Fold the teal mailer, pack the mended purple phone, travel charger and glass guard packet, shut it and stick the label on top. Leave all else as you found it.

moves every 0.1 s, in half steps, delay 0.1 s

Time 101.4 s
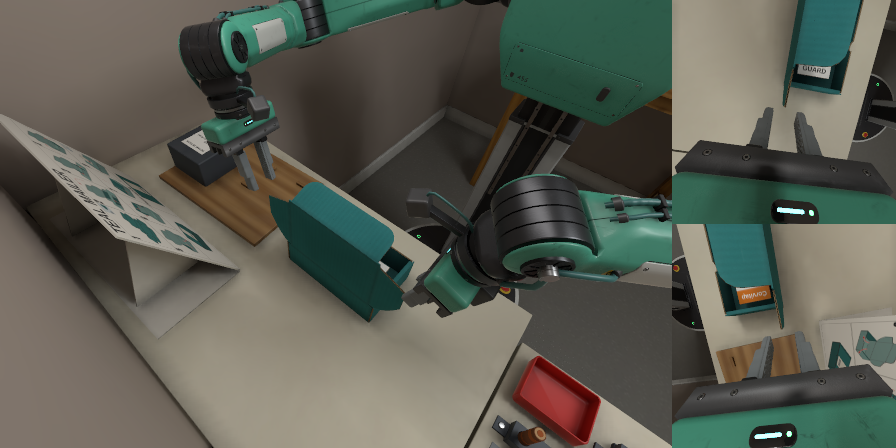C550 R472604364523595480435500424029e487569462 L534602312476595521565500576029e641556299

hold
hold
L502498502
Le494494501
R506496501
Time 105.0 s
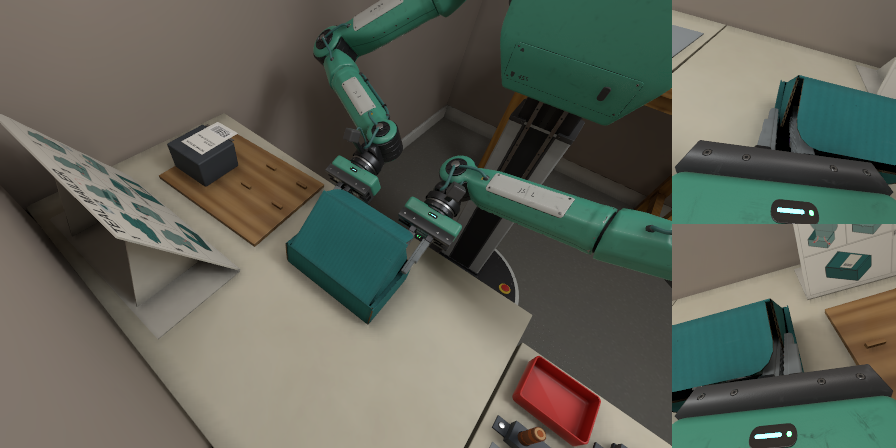C550 R500632369440541432427505568002e506600494 L536630339443542430421495562017e629579313

L521484524
L539472539501502496514e501494496
L549468519501514475500e517462472
L550470486501528453525e534426448
L546470466501542436500e547398438
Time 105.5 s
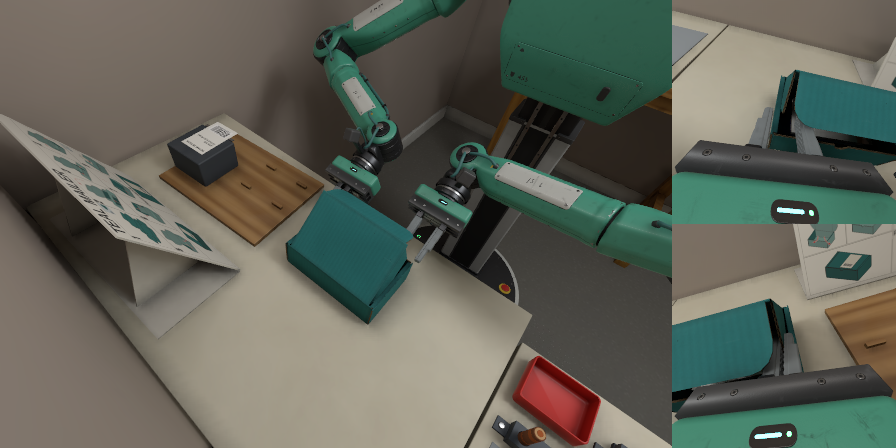C550 R500632369440541432427505568002e506600494 L542626344443547432424500565031e630576311

L542470465504552430511e550386443
L529470474509560433500e548384454
L515476483512566438510
L502480487517570442500
L494480489519572443510
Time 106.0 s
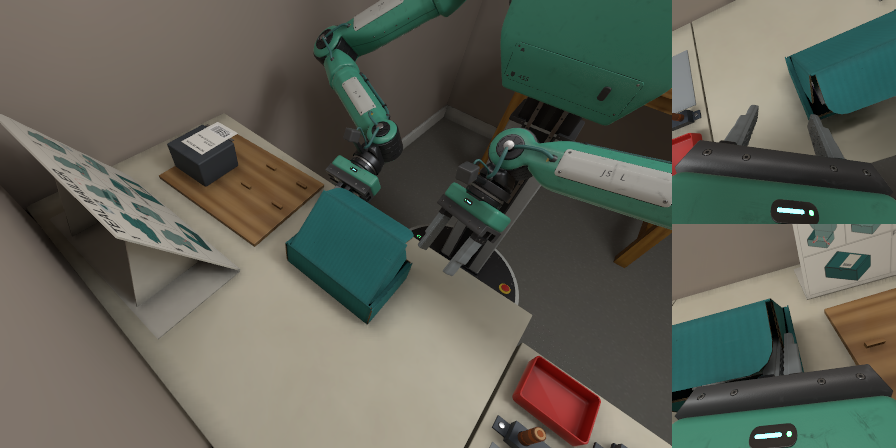C550 R500632369439541432427505568002e506600494 L551619336456582464479530593068e643545297

L489480494520572447500
L485482497520572449509
L475486507522572447500
L461488520520570449500
L433492552515552464500
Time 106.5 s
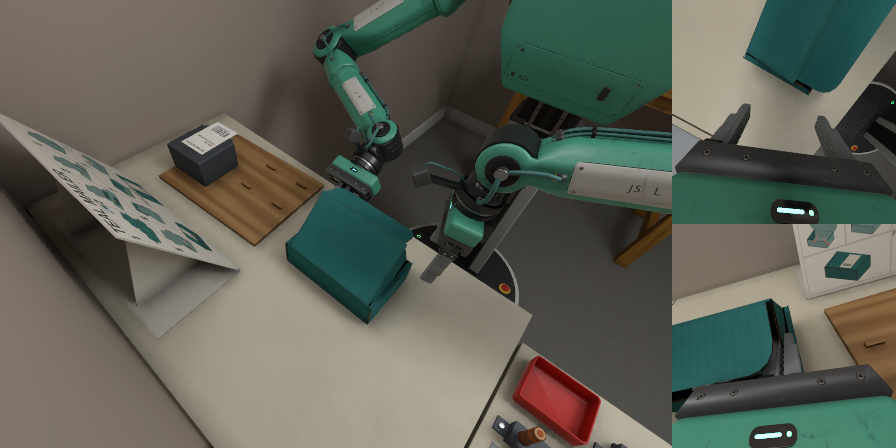C550 R500632369439541432427505568002e506600494 L547615335486599497543509590087e637536300

L410498577510530480482
L414512579504512491500e395524578
L436522558
R502500500 L469518529
hold
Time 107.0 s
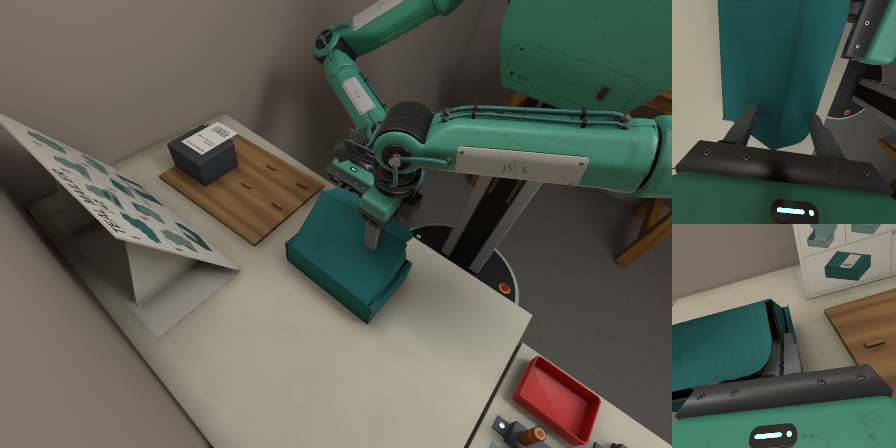C550 R499632369440541432427505568002e506600494 L527617350506600507565491576069e611541317

hold
L504498499
hold
hold
R500500502502502500514
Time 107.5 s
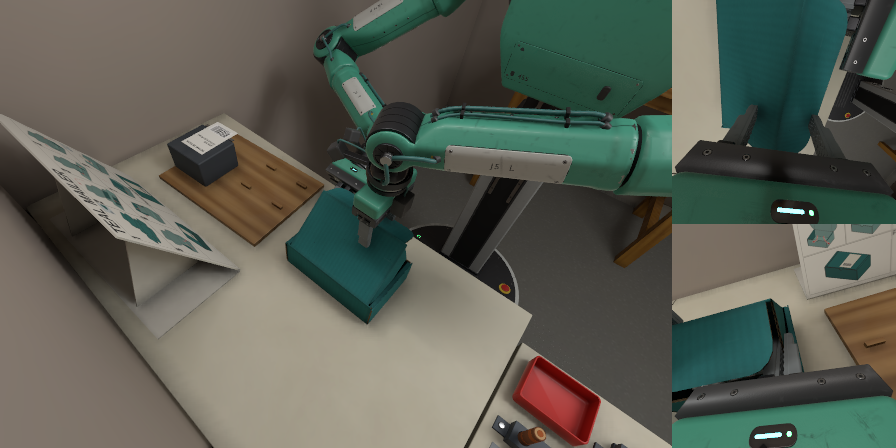C550 R500632369440542432427505568002e506600494 L526618351505600506565492576069e610542318

hold
hold
hold
R513490512
R533476532
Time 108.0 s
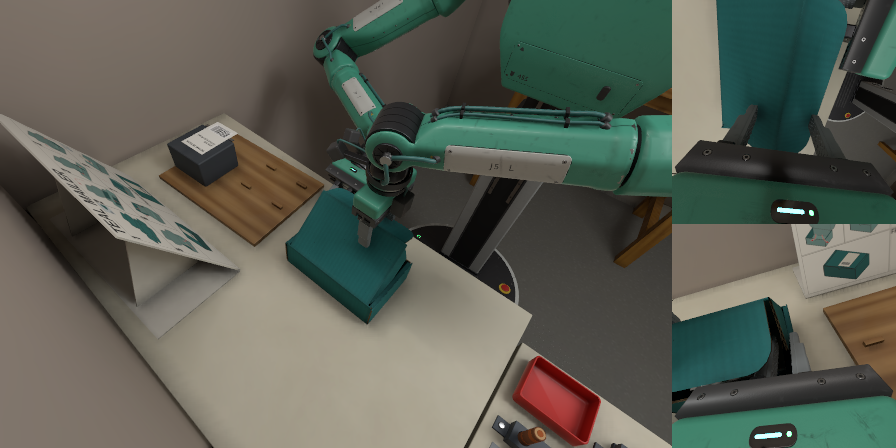C550 R499632369439542433428505569016e506600494 L526618351505600506565492576069e610542318

R526462560507494507509
R492454581524482520500
R450454598539474533505 L502502502491500506487
R426462609548474543500 L500510500477500519500
R413472615550480553500 L500516500467500529484
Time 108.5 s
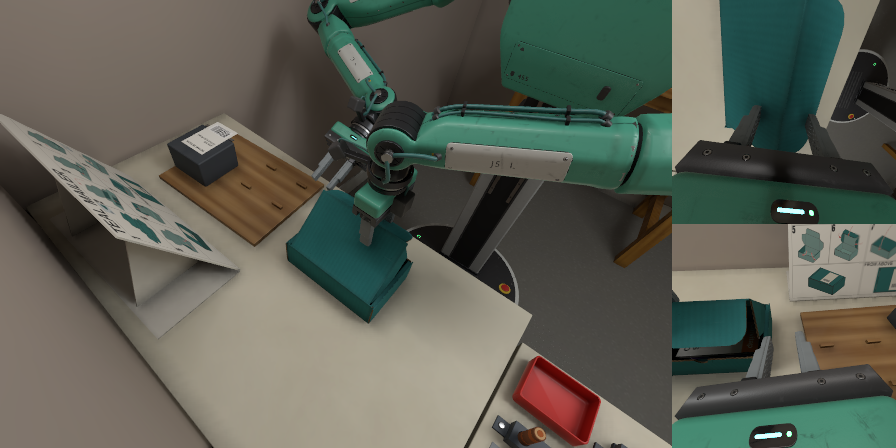C550 R494622391440546434420474555030e500576513 L526618351499600499565501576056e610540318

R407484615551484559500 L502518498460500533500
R402494612549488560500 L502518498458500535490e490470510
R398498610549490561500 L499518496457500537490
R396500611549490561500 L502522498458502535495
R398498610547488562500 L505528503463500530500
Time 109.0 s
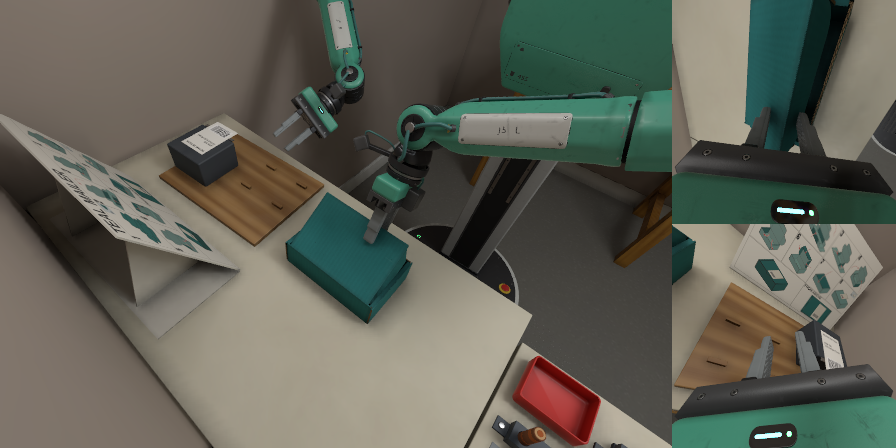C550 R471620418427538444441423524030e501553526 L525623351471590466558544568033e610534318

R400498610547488560500 L507530507469500527500
R399502608547490560500 L509530506472500524500
R415518584539492549500 L507522505493500506503e490514510
R444544544522496530500 L507510503526500476500e512500487
R474548511509500513500 L506496501551500457512e527496472
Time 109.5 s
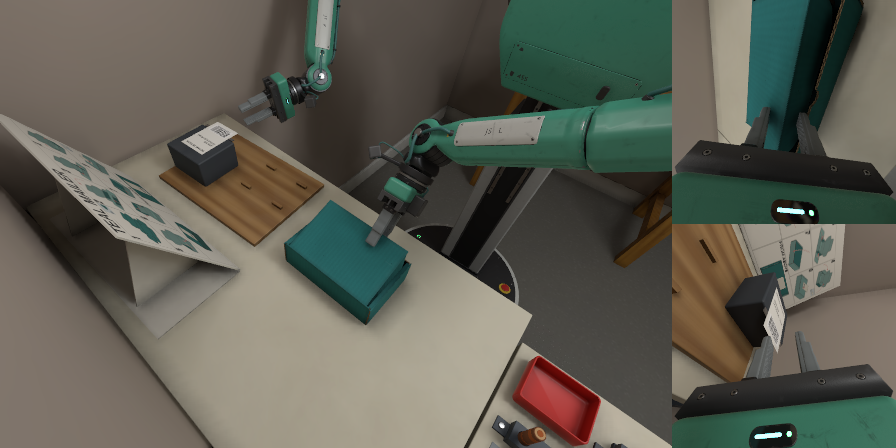C550 R445625444418520447486402484030e503541530 L527630352462580455553559561037e606537322

R493528497 L511496504561500449500
L513498512558500456510
L513506516548500464500
L513512516533500473505
L511520514521500482500
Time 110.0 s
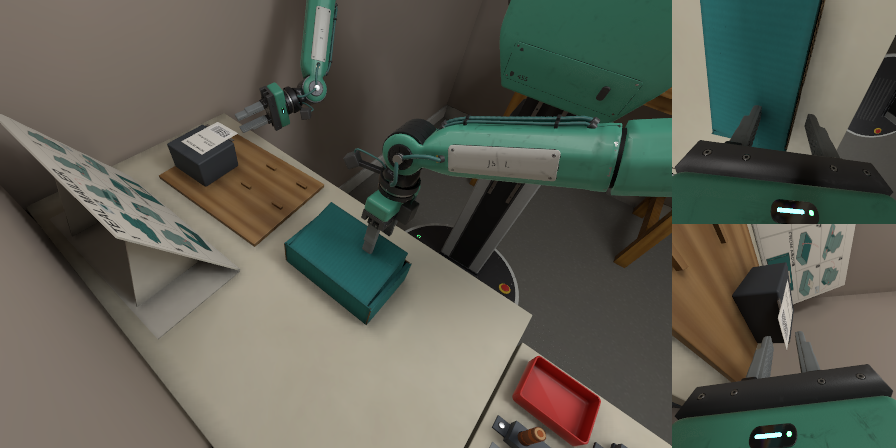C550 R444628443417519448488402484030e502545529 L529630354494600493565510576064e610542318

L508518509513500491500
L507514505
L504508501
hold
L505482487500500498491
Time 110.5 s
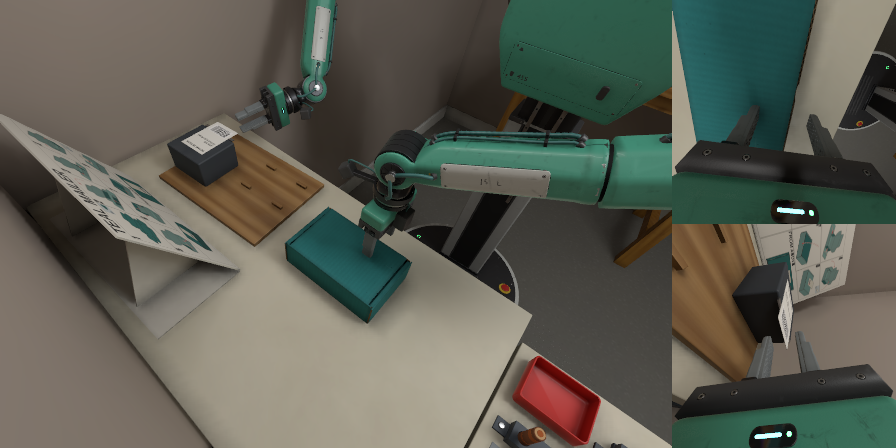C550 R444628444417519448488402484030e502545529 L529633356499600500565501576064e610547318

L507446464e515470485
L509426425500500500476e529454472
L515436383
L518458368500500500485
L516474387
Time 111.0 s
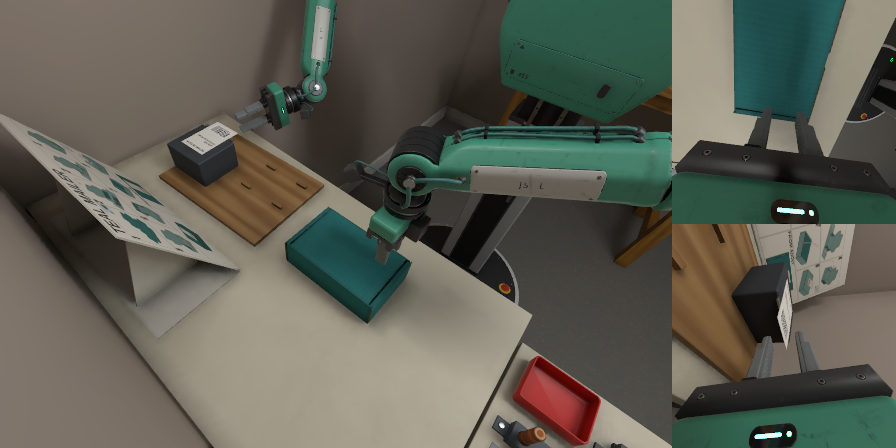C550 R444628444417519448488402484030e502545529 L532620334500600500565500576020e619540310

L510482427
L506490468
hold
hold
hold
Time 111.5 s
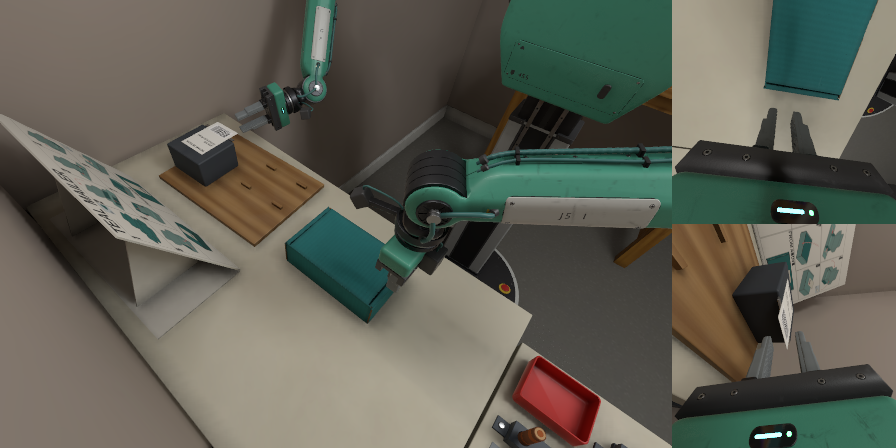C550 R444628444417519448487402484030e502545529 L532618325500600500565500576020e622539308

hold
hold
R502496500 L504500499
hold
L504498499
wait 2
R484500489
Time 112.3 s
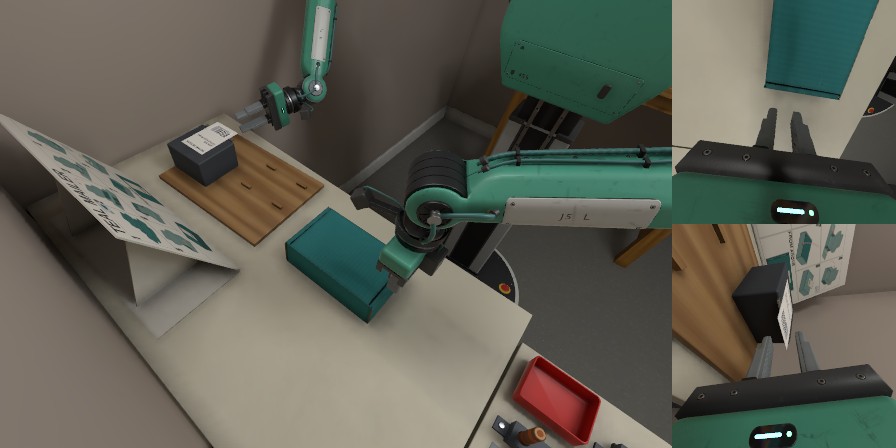C550 R444628443417519448487402484030e502545529 L533618324500600500565500576020e622540308

R465502478
R460504475
R469504480
R483500487
R494496493500500500470
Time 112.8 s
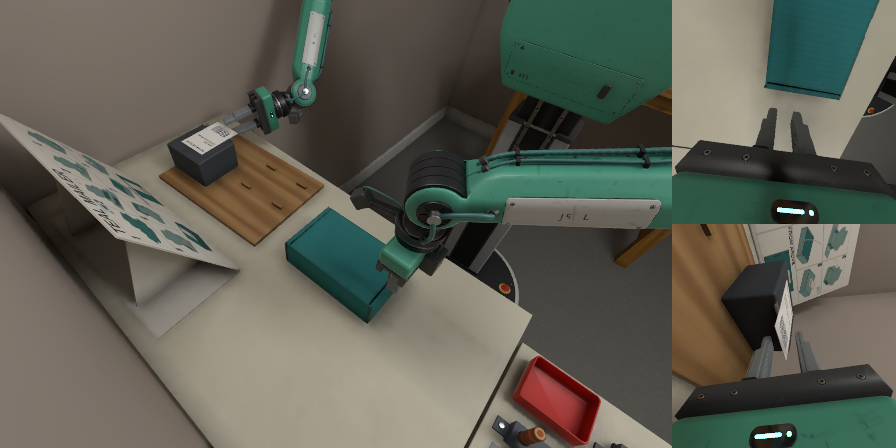C550 R436630439417519448488402484030e502550527 L532618324500600500565500576020e622540308

R500494498
R502494500
hold
hold
hold
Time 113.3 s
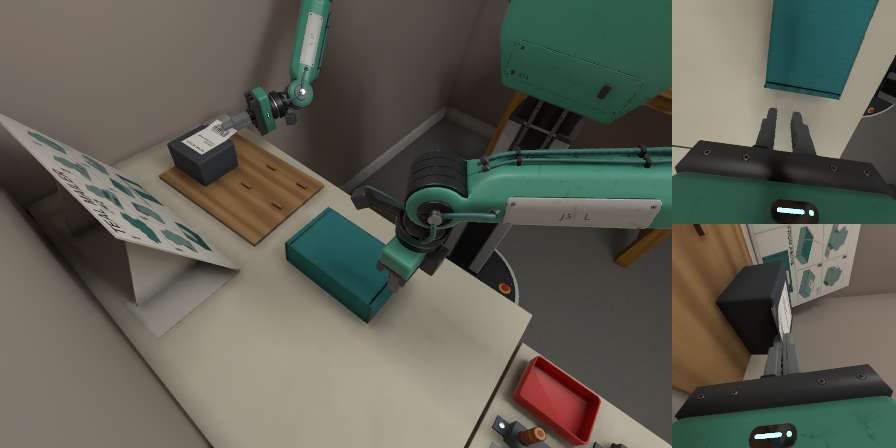C550 R435629438417519448487402484000e501551527 L533618324500600500565500576020e622540308

hold
hold
hold
R503498504
hold
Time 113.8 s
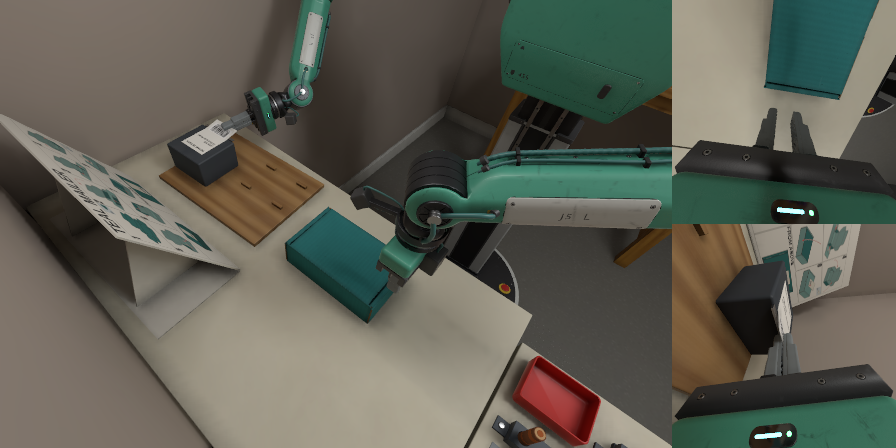C550 R435629438417519448487402484000e501551527 L533618324500600500565500576020e622540308

hold
hold
R504486501
R504472501
R507456505
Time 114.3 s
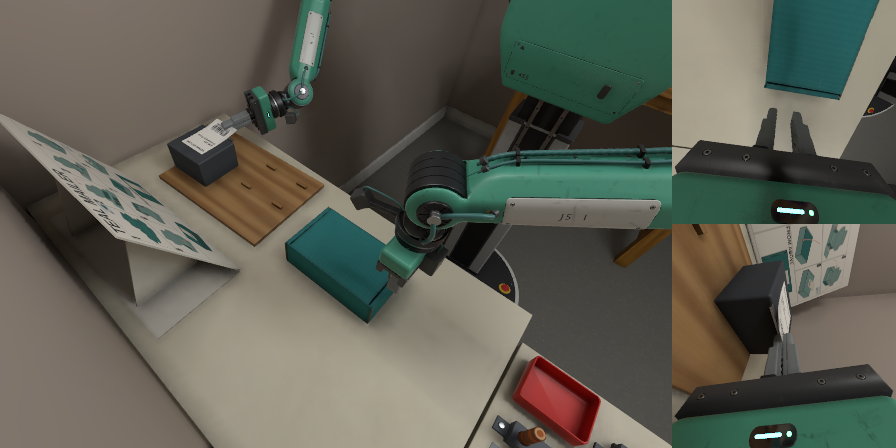C550 R435628438417519448488402484000e501550527 L533618324500600500565500576020e622540308

R511446506
R527432494
R546430476
R572452445
R593480416500502500500
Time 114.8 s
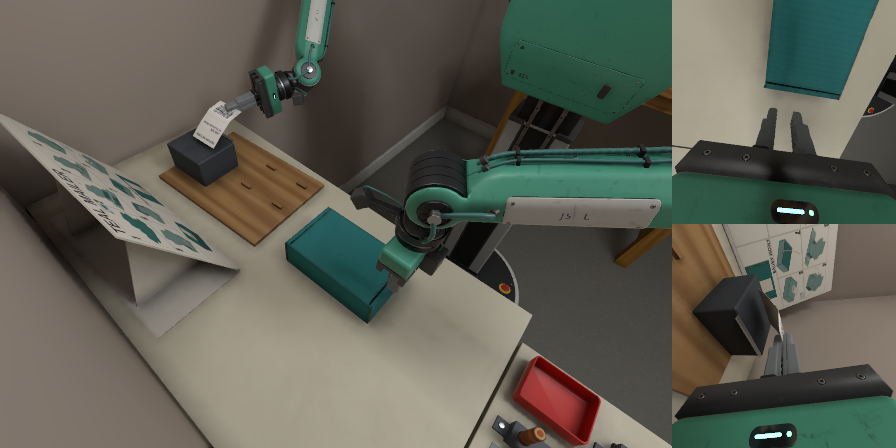C550 R442613436417519448487402484000e503539530 L533618324500600500565500576020e622540308

R604496399
R602500398500502500500
R604500399500502500500e483612444
R604498399500502500500 Le495498503
R604496397
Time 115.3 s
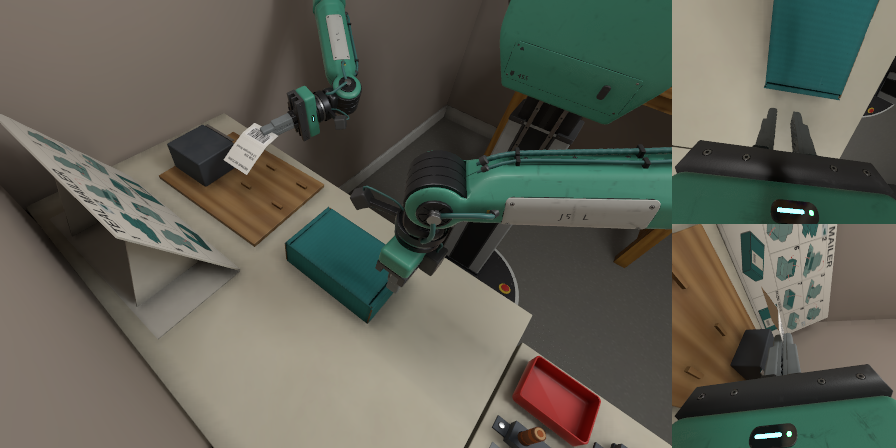C550 R467613410416520450487402484000e500560522 L533619324500600500565500576020e622540308

R604498399500502500500
R604500399
R604500399500502500500 L502498500
R602500400e529612372
R602502398500502500500e535600362
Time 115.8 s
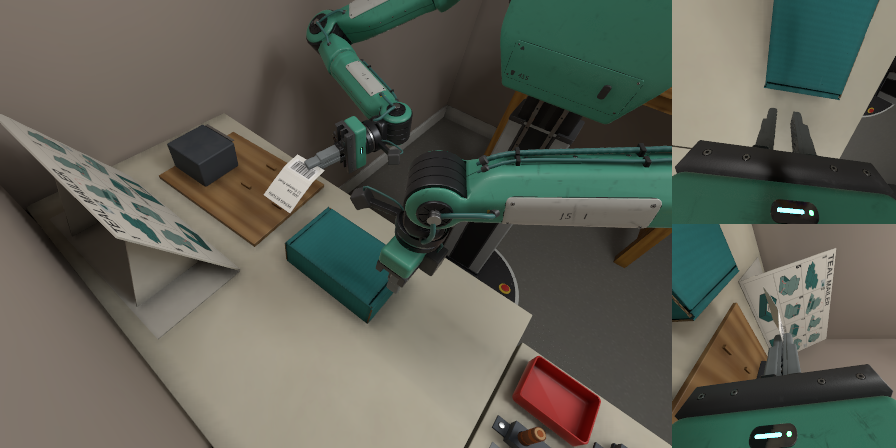C550 R494613383415520451486402484000e501591497 L533618324500600500565500576020e622539308

R600508398e546586362
R596514401e553568369
R583518416
R561516437
R532510465500500500500
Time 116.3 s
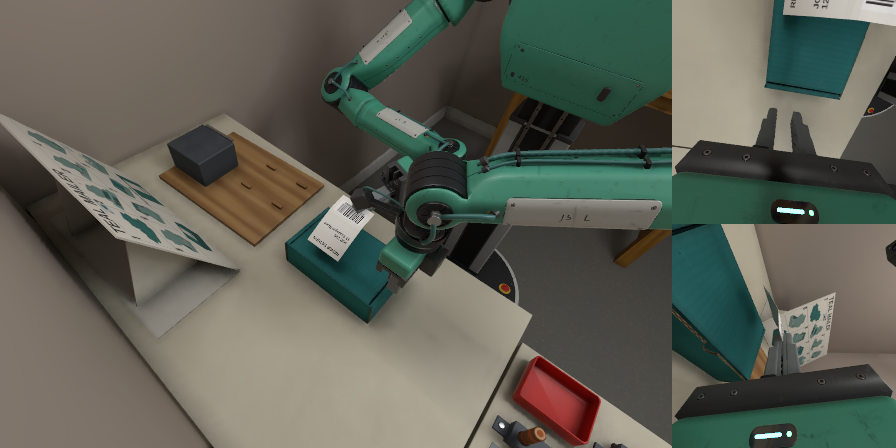C550 R517617358415520452486402484000e513612464 L533618324500600500565500576020e622539308

R512502489
hold
hold
hold
hold
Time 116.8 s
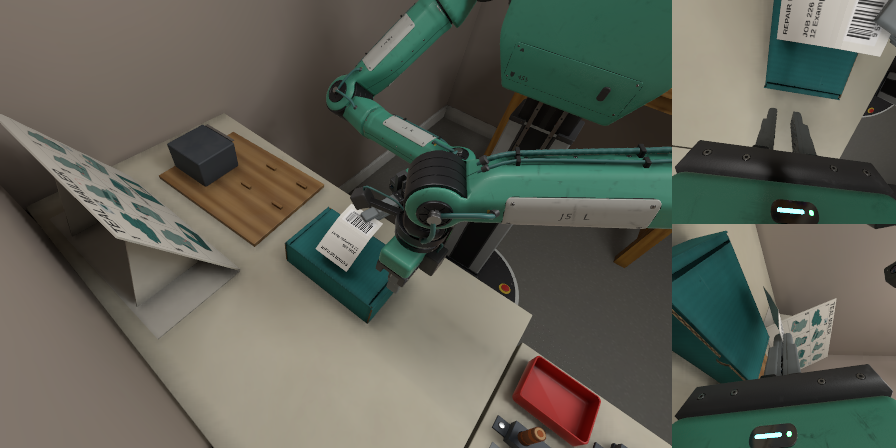C550 R519618356415520452486402484000e516615459 L533618324500600500565500576020e622539308

R502500500
hold
hold
hold
R498514498 L467504527
R495528495 L430512557e426518558
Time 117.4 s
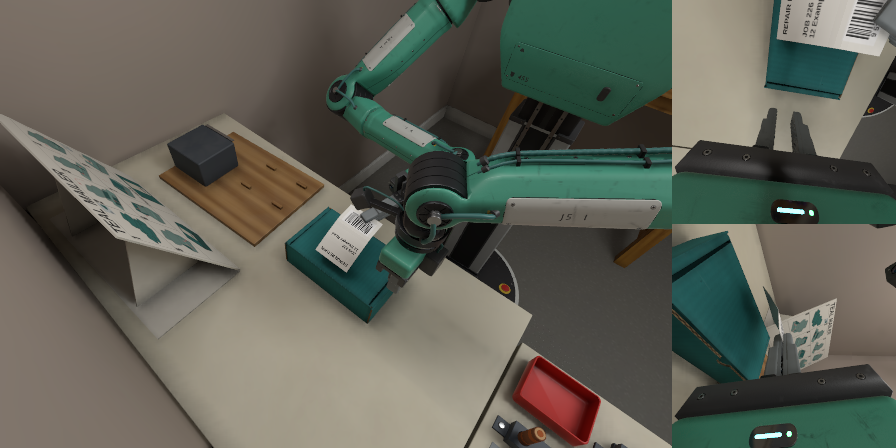C550 R519618355415520452486402484000e516615459 L532618324500600500565500576020e622539308

R495536497e504504499 L406526580e403532585
R498532502 L404536581e405542597
R505530505 L428546568
R512536508 L457554548
R512532508 L484546522
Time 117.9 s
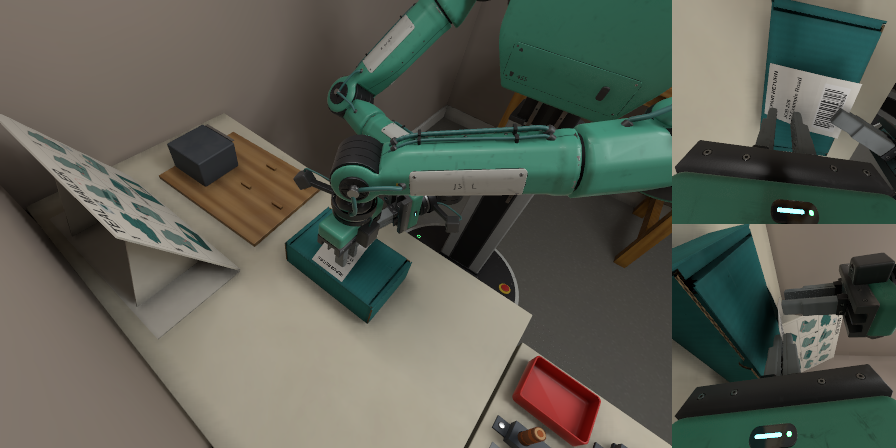C550 R518627356415520452486402484000e517616460 L511628342501600500565499576020e602547328

R511528506500500500510 L497536507
R507514505500500500509 L502520500
R507498503
R514492507
R523490514 L502498502
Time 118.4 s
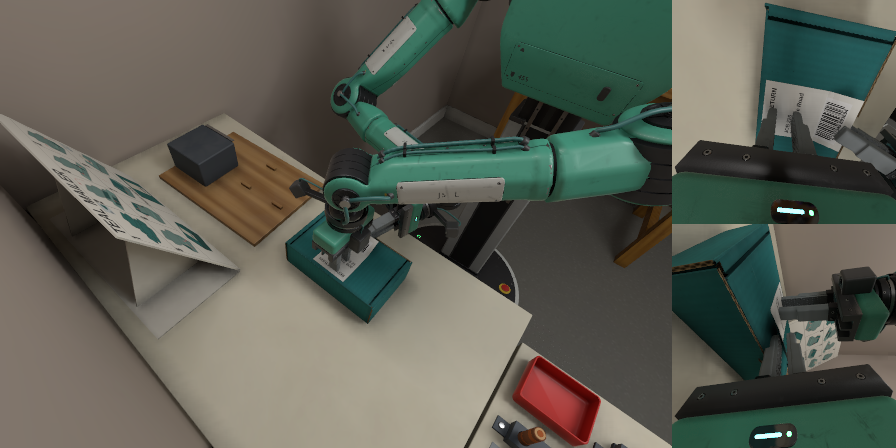C550 R520632357415520452486402484008e519618462 L509634344500600500565500576020e599553333

R539490523 L503482504
R549484531500502500515 L508466509
R537476550e498500521 L526460527e512468477
R513470567500500502526 L542470545e517468472
R499466576 L545492550
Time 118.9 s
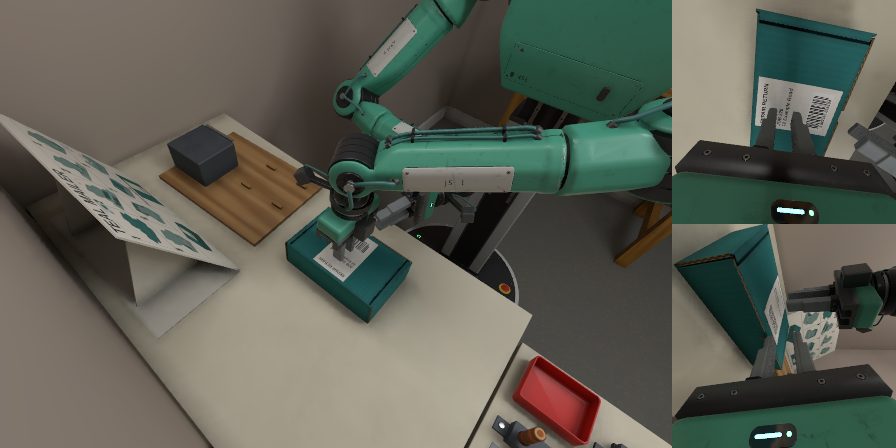C550 R528628366414520452486402484033e521619464 L512628347500600500565500576020e600549330

R498468570e488490562 L537512543
R499480545e500496543 L524524526
L512526510
L506522501
L504514499
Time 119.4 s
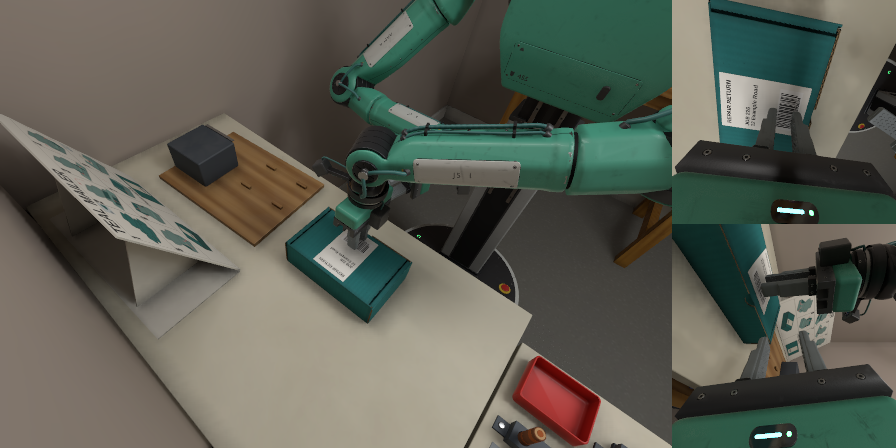C550 R528623377414520452487402484040e518617476 L518633355500600500565500576020e603548326

L502506500
hold
hold
hold
R502498500500500500540 L511458494500496500507
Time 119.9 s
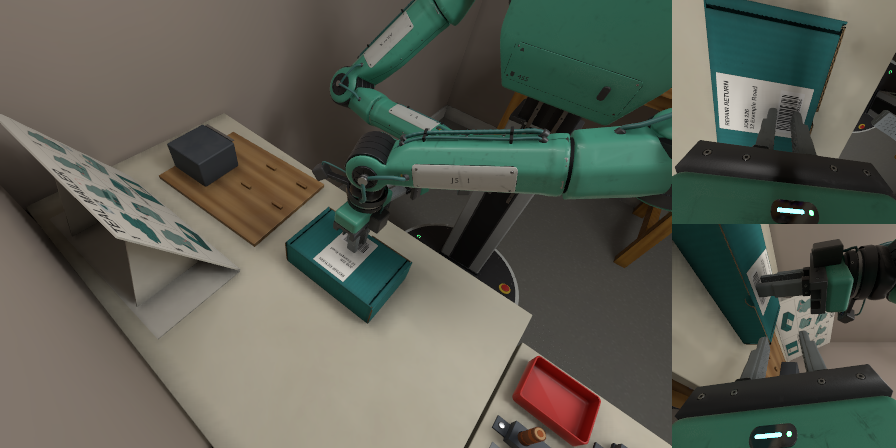C550 R528623377414520452487402484040e518617476 L518634354500600500565500576020e603550326

R502498500500500500540 L525422483500490500539e524448469
R504496501498500500540 L552410457500480502500e551436441
R504496501498500500534 L581428437500472500540e573446428
R504498499500500500500 L594438422502466500533e592452422
L594442422502466500531e594458430
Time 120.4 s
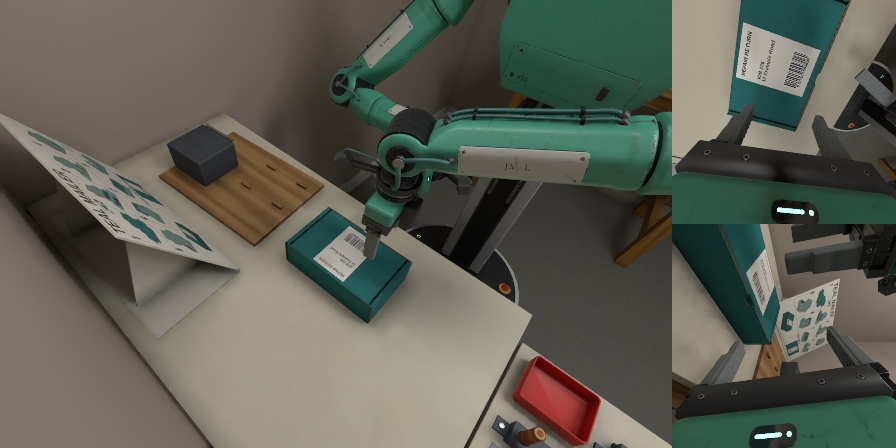C550 R528623377414519452487402484110e518617476 L530618345500600500552501585090e613538316

L581452435502472500500e581464447
L560462453500478498500e560474465
L534478475500488498500
hold
hold
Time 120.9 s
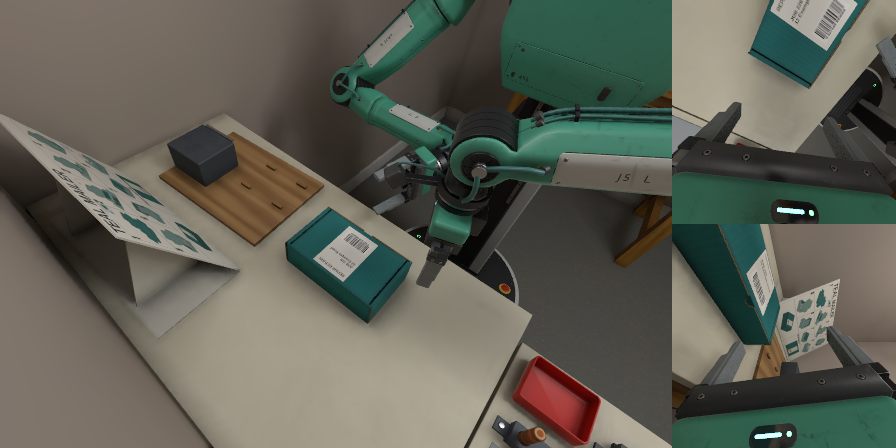C550 R528623377414520452486402484110e518617476 L545608332500600500535500594110e631530303

hold
hold
hold
hold
hold
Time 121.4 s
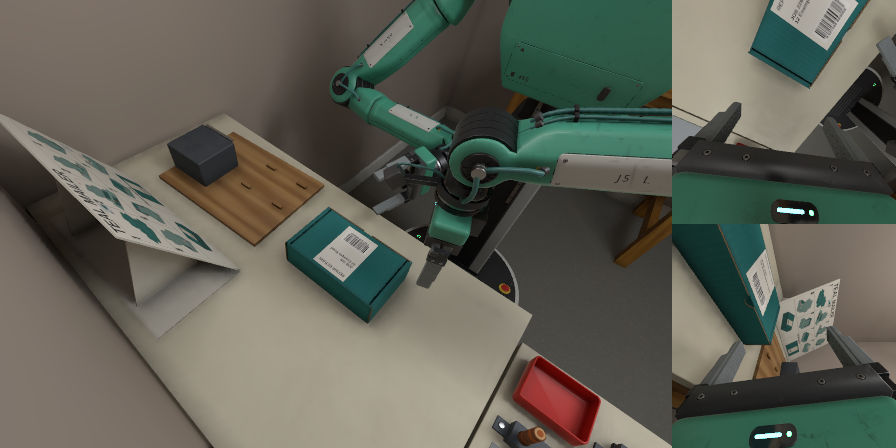C550 R528623377414520452486402484110e518617476 L545608332500600500535500594110e631530303

hold
hold
hold
hold
hold
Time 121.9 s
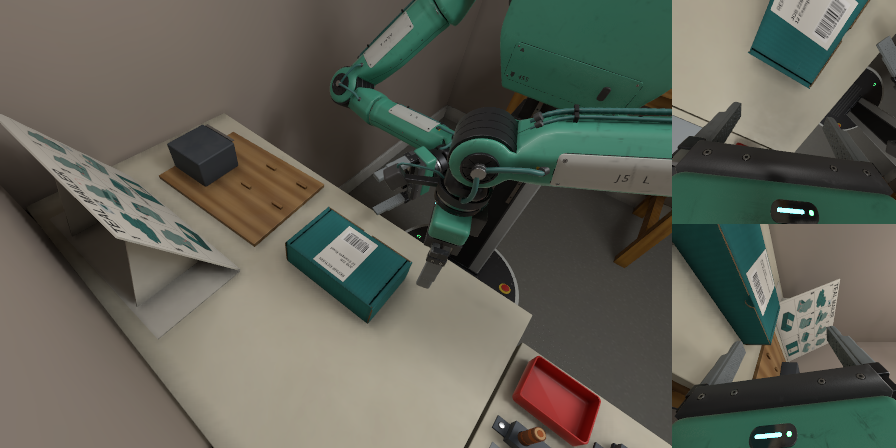C550 R528623377414520452486402484110e518617476 L545608332500600500535500594110e631530303

done
